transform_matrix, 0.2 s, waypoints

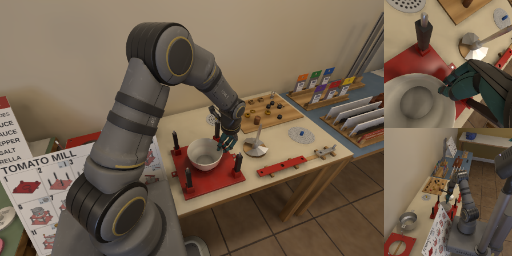R 289 -324 861, -1 55 -84, 11 -83 -55, 0, tips 15 33 104, 17 45 105, 3 44 104. Base. Camera -128 -111 1409, 71 -18 -68, -30 -95 -6
matrix: 0.994 0.105 -0.010 0.289 0.094 -0.831 0.549 -0.324 0.050 -0.546 -0.836 0.861; gripper: 0.000; thumb: 0.015 0.033 0.104; index: 0.017 0.045 0.105; middle: 0.003 0.044 0.104
base: 0.000 0.000 0.000

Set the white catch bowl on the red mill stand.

matrix: 0.994 0.106 -0.009 0.288 0.093 -0.829 0.552 -0.325 0.051 -0.550 -0.834 0.855; thumb: 0.020 0.054 0.094; index: 0.017 0.029 0.097; middle: 0.003 0.040 0.103
